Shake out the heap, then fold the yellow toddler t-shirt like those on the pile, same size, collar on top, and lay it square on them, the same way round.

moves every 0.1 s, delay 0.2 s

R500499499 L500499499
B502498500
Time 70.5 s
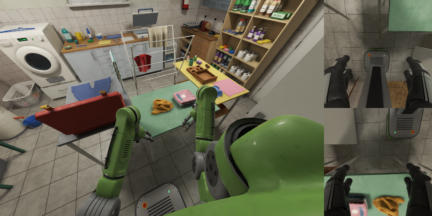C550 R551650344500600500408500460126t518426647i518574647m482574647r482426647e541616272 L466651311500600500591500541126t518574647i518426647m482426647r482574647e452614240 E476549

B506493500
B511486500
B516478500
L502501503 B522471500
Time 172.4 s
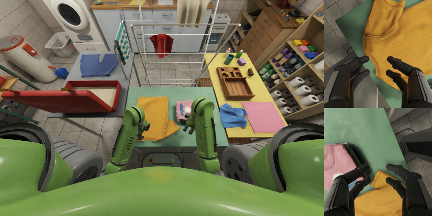C563 R544667304499600499452499412038t519474647i518527646m482526647r482473647e549629231 L469673296499600499547501588040t519528647i518472647m482472647r482528647e443634227 E500562

Le499490500
R503499502500502499500i500499500 L503500500500502500500
R510498509500508499500 L512500503500508500500
R518498517500514500500 L522499505500513500500
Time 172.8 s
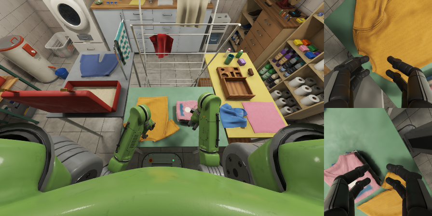C563 R550666308499600500442499418038t519474647i518527646m482526647r482474647e548628236 L475672297500600500557500582040t519528647i518472647m482472647r482528647e443635231 E500562

R522499521500516500500 L526499507500515500500
R521498522500516499500 L526500507500516499500
R519498522501516499500 L526500506500515499500
R518498521501516500500 L526501505500514499500
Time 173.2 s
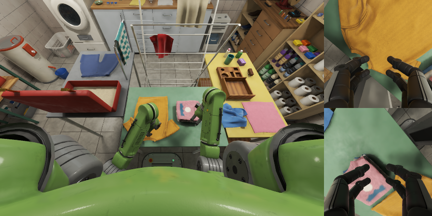C563 R558665316500600499427499432037t519474647i518526646m482526647r482474647e548628243 L484672300499600500571501570040t519528647i518472647m482472647r482528647e445634237 E500562

R518498521501516500500 L525502504500514499500
R517497521501515499500 L525503504500514500500
R516498521500515499500 L525504504500514500500
R515498522500516500500 L524505504501513499500
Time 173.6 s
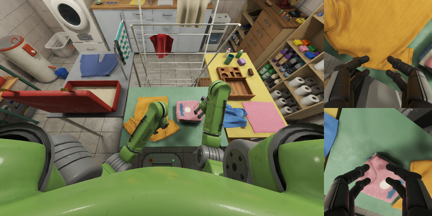C563 R566665326500600500413500451037t519474647i518526646m482526647r482474647e550629254 L495673302499600499585501553040t519528647i518472647m482472647r482528647e450635244 E500562

R513498522501516500500 L524506504501513499500
R511498522501516499500 L525506504500514499500
R510498522500515499500 L524507503500514499500
R509498522501515500500 L523507503500514499500
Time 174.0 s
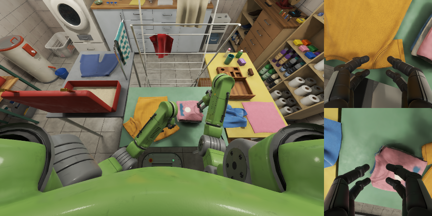C563 R572664336500600500404499473037t519474647i518526646m482526647r482474647e553629265 L506676304499600500594501534040t519528647i518472647m482472647r482528647e455635250 E500562

R506498522501516500500 L524508502500513499500
R504498520501514500500 L523509502500513499500
R502499511 L523508502501514499500
R500499502501502499500 L520507501501512499500
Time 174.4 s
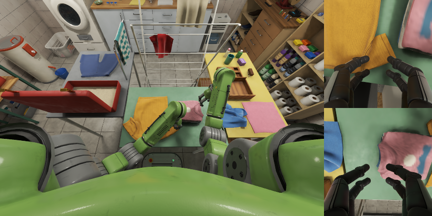C563 R575664347499600500400499498037t519474647i518526646m482526647r482474647e557628277 L518680306499600499599501511040t519528647i518472647m482472647r482528647e463635256 E500562

Re498482495 L511504499500507499500e505491503
R499498498500500500500
hold
hold
